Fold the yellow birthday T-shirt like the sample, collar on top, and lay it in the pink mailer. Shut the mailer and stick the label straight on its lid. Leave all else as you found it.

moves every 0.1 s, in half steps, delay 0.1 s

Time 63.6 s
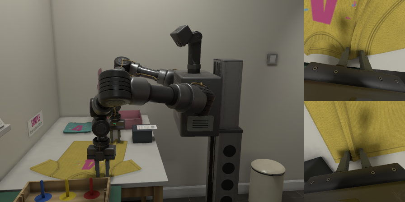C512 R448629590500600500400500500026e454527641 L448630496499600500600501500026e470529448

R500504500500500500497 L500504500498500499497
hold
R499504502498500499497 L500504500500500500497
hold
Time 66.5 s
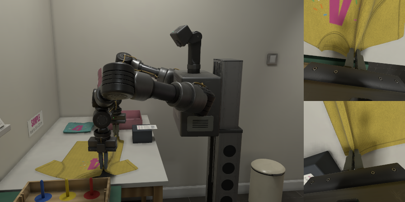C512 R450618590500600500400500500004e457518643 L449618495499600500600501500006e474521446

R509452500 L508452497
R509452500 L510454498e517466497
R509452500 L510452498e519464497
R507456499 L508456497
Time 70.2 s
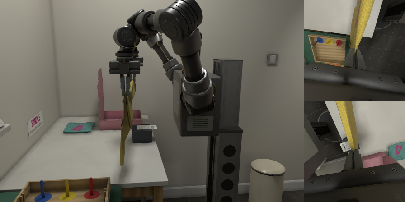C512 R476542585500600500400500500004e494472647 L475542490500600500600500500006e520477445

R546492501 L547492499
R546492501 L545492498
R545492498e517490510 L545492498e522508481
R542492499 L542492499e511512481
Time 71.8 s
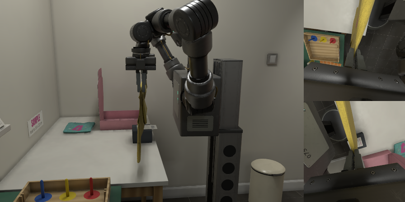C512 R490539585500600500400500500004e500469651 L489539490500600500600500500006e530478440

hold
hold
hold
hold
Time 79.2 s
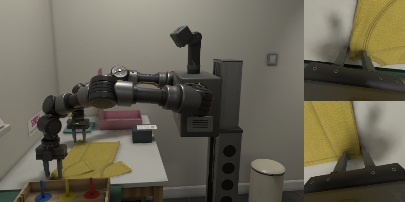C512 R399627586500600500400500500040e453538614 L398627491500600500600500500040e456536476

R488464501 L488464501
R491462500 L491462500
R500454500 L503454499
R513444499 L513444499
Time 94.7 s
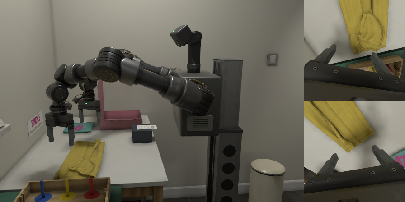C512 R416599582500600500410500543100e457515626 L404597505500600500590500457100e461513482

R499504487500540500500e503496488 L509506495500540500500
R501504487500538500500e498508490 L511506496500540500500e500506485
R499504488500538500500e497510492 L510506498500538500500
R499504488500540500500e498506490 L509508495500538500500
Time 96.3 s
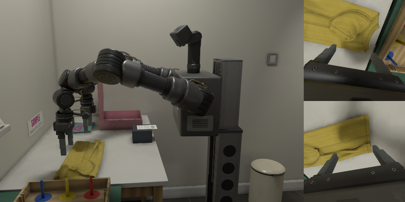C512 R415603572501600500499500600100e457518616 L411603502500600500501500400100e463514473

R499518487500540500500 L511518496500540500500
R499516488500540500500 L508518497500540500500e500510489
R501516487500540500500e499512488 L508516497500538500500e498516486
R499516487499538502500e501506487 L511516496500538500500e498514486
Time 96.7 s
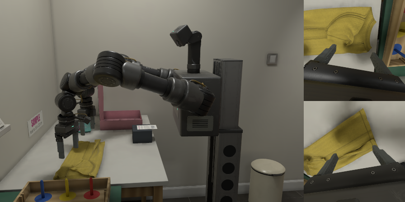C512 R415607569501600500529500596100e456523613 L413607502500600500470500404100e463517470

R499516487500540500500 L509516495500540500500
R501518487500540500500 L511518496500540500500
R500516489500540500500 L510518498500540500500e500510489
R500518489500540500500e499514488 L510516498500540500500e499516487
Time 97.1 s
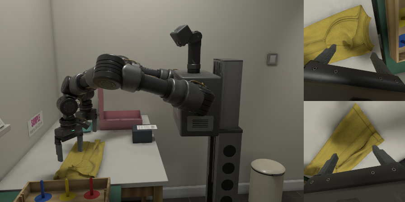C512 R415610567500600500552500586100e456525611 L414610501500600500448500414100e463518468

R499516487500540500500e501508487 L508516497500540500500
R500516485500540500500e501510483 L509516495500540500500
R499516487500538500500 L509516495500538500500
R499518488500538500500 L510516498500538500500e500510489
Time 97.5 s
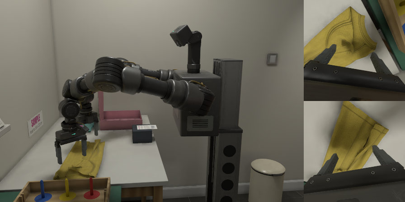C512 R415613564500600500575500566100e456528608 L416614500500600500424500434100e463520466

R500518489500540500500 L510516498500540500500e499518487
R501516487502540501500 L511518496500540500500
R501516487500540500500e502508486 L509518495500540500500
R499516487500538500500 L508514497500538500500
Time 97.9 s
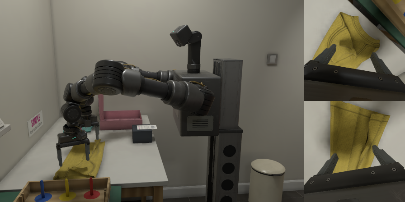C512 R415617561500600500590500543100e456532605 L418617499500600500410500457100e463523464

R499516488500540500500 L510516498500540500500
R499518487500540500500 L510516498500540500500e500512489
R500518489500538500500 L508518497500538500500e499520487
R500518491499524502500 L506518496500524500500e499522488
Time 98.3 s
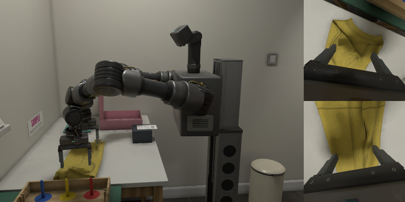C512 R415620559501600500598499519100e456535603 L420620499500600500402500481100e463523463

R501520498 L503522499e498518495
R500522500 L500520500
R499522502 L500522500
R500522500 L500522500
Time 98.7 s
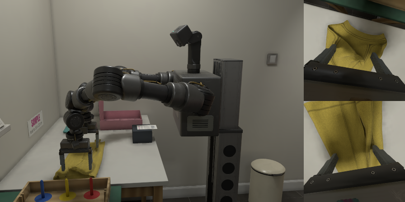C512 R415625558500600500600500509100e455539602 L420625498500600500400500491100e462528462

R502520501 L500522500
R500514500
hold
hold
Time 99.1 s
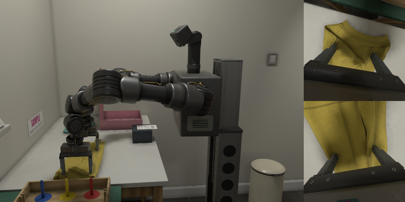C512 R415628558500600500600500509100e455541602 L420628498500600500400500491100e462530462

L502500501
hold
R500502500 L500504500
R500506500 L500506500
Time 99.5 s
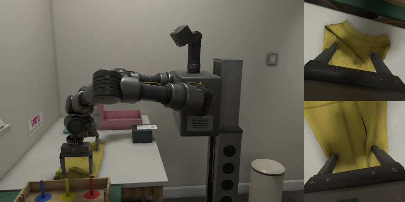C512 R415628558500600500600500509100e455541602 L420628498500600500400500491100e462530462

R502508501 L500508500
hold
hold
R500504500
hold
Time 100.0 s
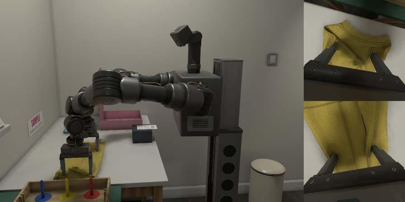C512 R415629558500600500600500509100e455541602 L420629498500600500400500491100e462531462

hold
R500504500500498500500 L505502502500498500500
R499504502500494500500 L512502503500494500500
R498502504500490500500 L520502505500490500500
R498502504500486500500 L528502506500486500500
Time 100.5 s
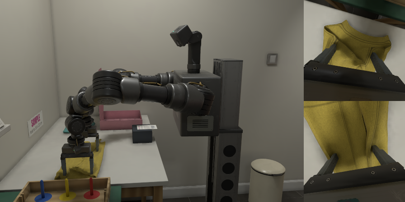C512 R415629558500600500599500512100e455541602 L422629499500600500401500487100e462531461

R496504505500482500500 L533502510500484500500
R496504505500480500500 L536502512500482500500
R496502505500478500500 L539502515500478500500
R496502505500478500500 L543504517500478500500
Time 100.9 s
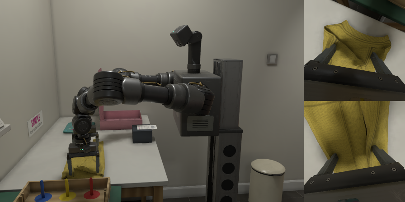C512 R414629559500600500597500523100e455541602 L428629501500600500403500477100e463531459

R495504506500476500500 L542504519500476500500
R497504507500476500500 L543502522501476498500
R497502507500476500500 L541502525501476498500
R495502506500478500500 L541504525500478500500
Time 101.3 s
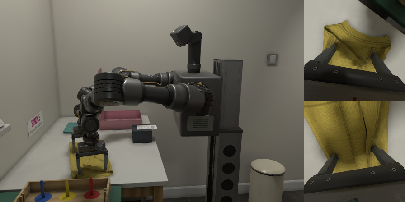C512 R414629560500600500593500538100e455540602 L436629505500600500408500462100e464531458

R495504506500480500500 L535504525500480500500
R496504505500482500500 L530502520500484500500
L518502513500490500500
hold
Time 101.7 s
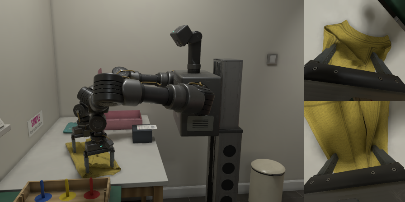C512 R413629561500600500587500550100e455539603 L443629509499600500413499450100e463532458

hold
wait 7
R499502502500494500500 L511504509500494500500
R498502504500486500500 L520504518500488500500
R497504507500480500500 L531502529501480498500
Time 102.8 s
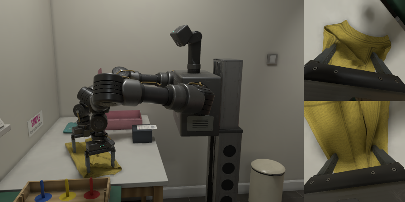C512 R413629561500600500586500551100e455539603 L444629510499600500414500449100e463532459

R496504509500476500500 L538502537501476498500e489498524
R494502508500472500500 L544502544500472500500
R494502508500468500500 L544502548500470500500
R494504508500468500500 L543504555500468500500
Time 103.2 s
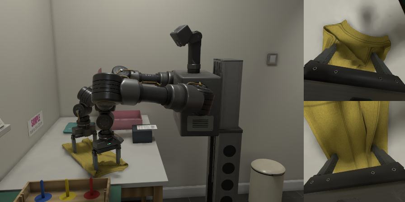C512 R412629562500600500577500564100e455538603 L450629516500600500423500436100e461532463

R494504508500468500500 L541502556500468500500
R494502508500468500500 L539502559500470500500
R494502508500468500500e498502504 L536502560501470498500
R494504508500468500500e498508505 L533504563501470498500
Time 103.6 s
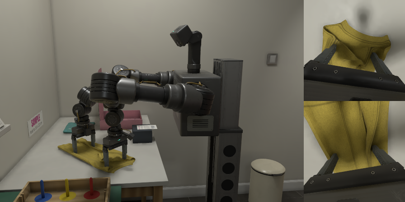C512 R411629564500600500562500579100e455537603 L458629527499600500438500421100e458532472

R496504509500468500500e497510507 L528502563500468500500
R496502509500470500500 L527502567500468500500
R494504508500470500500 L524502568500470500500
R494504508500470500500 L519502566501470498500
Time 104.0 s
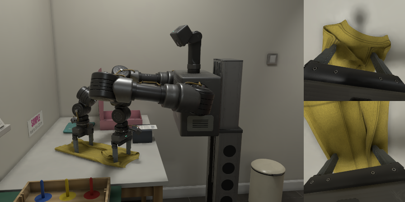C512 R410629565500600500544500590100e455538605 L464629539499600500456500410100e454533485

R495502506500472500500 L516502562501472498500
R495504506500474500500e498506504 L513502559500474500500e497502565
R495504506500476500500e498508504 L508502554500478500500e500498559
R498504505500480500500 L506502545500482500500
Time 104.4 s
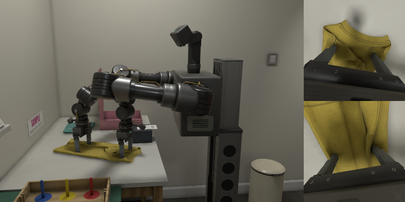C512 R409629567500600500526500597100e455537605 L468629551500600500475500403100e453534498

R498502504500484500500 L502502534500486500500
L503502519
R499504502 L499502506
hold
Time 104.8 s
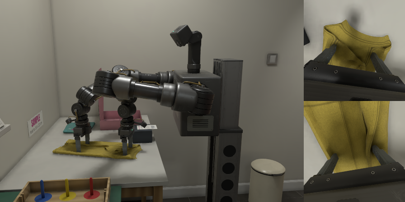C512 R409629567500600500516500599100e455537605 L468629558500600500484500401100e453534506

hold
hold
R500482500 L500482500
R500462500 L500462500
R500448500 L500448500
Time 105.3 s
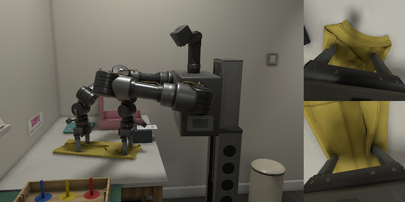C512 R409628567500600500516500599100e455537605 L468628558500600500484500401100e453533505

R502450501 L500450500
R500466500 L500466500
hold
hold
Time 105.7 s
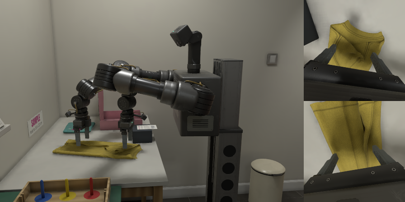C512 R409619567500600500515500599100e455531606 L468619558500600500484500401100e455526504

hold
R502500501
hold
hold
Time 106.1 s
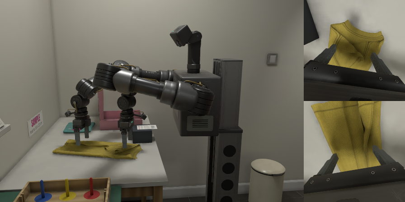C512 R408619567500600500515500599100e456530606 L468619558500600500484500401100e455526504

R516494507500514500460 L500494489500486500460e504480491
R534486513500528500460 L501490478500474500460e508466482
R543480517500536500460 L502484472500468500460e509468475
R545480516500536500460 L503484473500468500460e506482472
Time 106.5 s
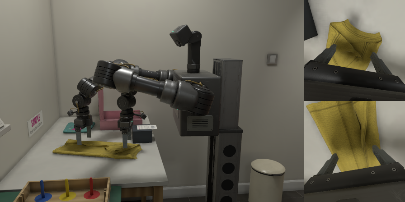C512 R411618569500600500524500597098e455529610 L468618556500600500493500400093e456523502

R544482515500534500460 L502486472500468500460e503486469
R543482517501534498465 L502488472500468500470
R543482517501536498500e502480540 L501486474500468500500
R545482518500536500500e505474537 L501486474500468500500
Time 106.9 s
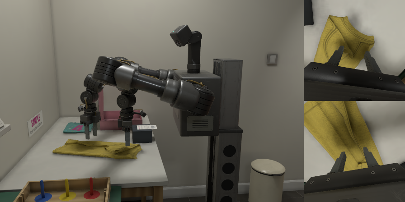C512 R421613572500600500550500587036e454525622 L469615550500600500518500402060e457519495

R545482516500536500500e506474536 L502484472500468500500
R544482515500536500500 L502486472500468500500
R543482517501536498500e506480531 L502486472501468498500
R543482517499536497500e508474530 L501486474501468498500
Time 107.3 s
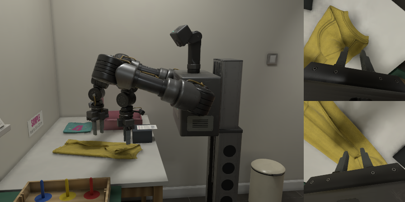C512 R429610575499600500568500574034e455521628 L469612545499600500537500407035e458518491

R543482517499536497500e508476530 L502484472500468500500
R546484514500536500500 L503488475500468500500
R554498507500534500500 L504500482500466500500
R563514498498534499500 L506512492501464498500
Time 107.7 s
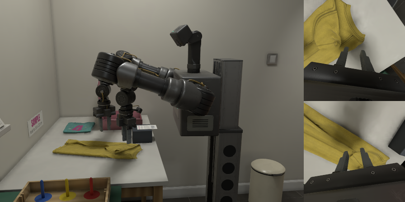C512 R438607579500600500584500555034e456517634 L469609540500600501556501417035e459516484

R568524491496534498500 L506518496503462497500
R566524490496534498500 L506518496503462497500
R566522490496532498500 L506518496503462499500
R567522488496532498500 L508518497503464499500
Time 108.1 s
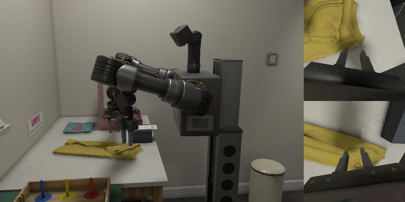C512 R450610578500600498594501533034e455520636 L470612539501600502576501435035e459519482

R568522491496534498500e495516491 L508520497503464497500
R568524491496534498500e495514487 L508518497503462497500
R568522491496534498500 L506518496503462499500
R569522489496534498500 L506518496503462499500
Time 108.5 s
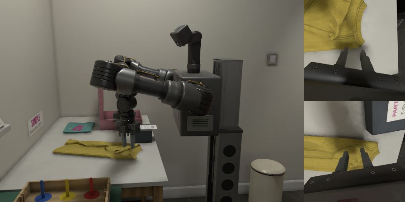C512 R465615575499600495600501509034e454525634 L472616538501600505591501459035e458524480

R568522491496534498500 L506520496503462499500e497512492
R561522490496532498500 L506518496503466497500
R540514494498520499500 L505512498501478498500
R519506497 L503504499
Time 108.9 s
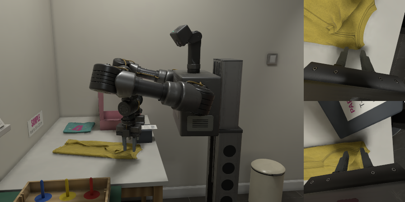C512 R478620574499600493599500486034e453528628 L473620537501600507599500483035e457526479

hold
hold
hold
R498512499 L498512504
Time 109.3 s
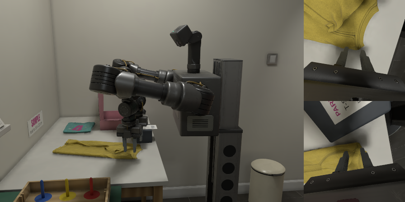C512 R479620574499600493599500485034e453528627 L473620537501600507599500485035e457526479

R496524500 L499524508
R494532499 L498532510
R494530499 L496530509
R498524499 L498524505
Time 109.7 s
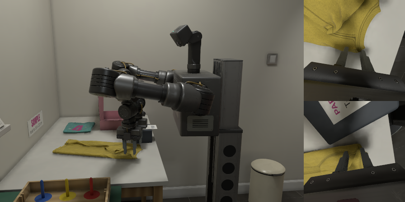C512 R478624573499600493599500485034e452532627 L473624538501600507599500484035e456530481

R500518500 L499518502
R500516500 L502516501
R500514500 L500514500
hold
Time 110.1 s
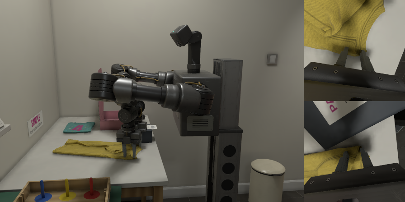C512 R478628573499600493599500485034e451536627 L472628539501600507599500485035e455534482

L500504500500500500497
L500504500500500500490
L500504500500500500490
L500502500501500498509
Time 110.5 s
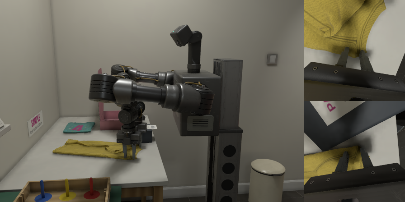C512 R478629573498600493599501485034e451537626 L472629539501600507599501485025e455534482

hold
hold
hold
hold
R500502500499500497497 L501504498500500500497
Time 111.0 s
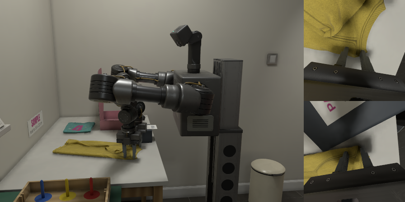C512 R478629573498600493599501485034e451537626 L472629539501600507599500484034e455535481

hold
L500502500500500500497
R502502501500500500497
L503502499498500499497
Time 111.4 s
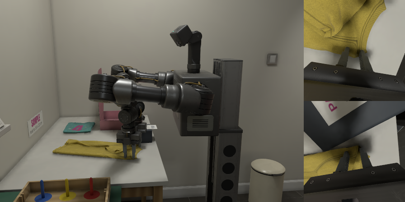C512 R478629573499600493599500485028e451537627 L472629539500600507599501484029e455534481

R502502501500500500497
L500504500501500498497
R500502500501500498497 L500504500501500498500
L501502498500500500497
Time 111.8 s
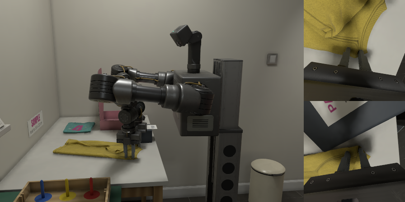C512 R478629573499600493599500485023e451537627 L472629539501600507599500484024e455535481

R500502500501500498497
L500504500500500500497
R502502501500500500497
L503502499499500497497
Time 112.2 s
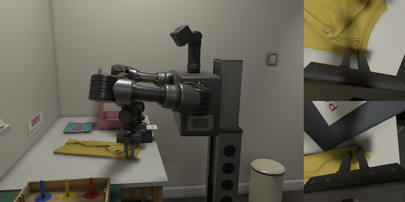C512 R478629573499600493599500485017e451537627 L472629539500600507599501484019e455535482

R502502501500500500497
R500502500 L500504500501500498497
R500502500498500499497 L500504500
L501502498500500500497
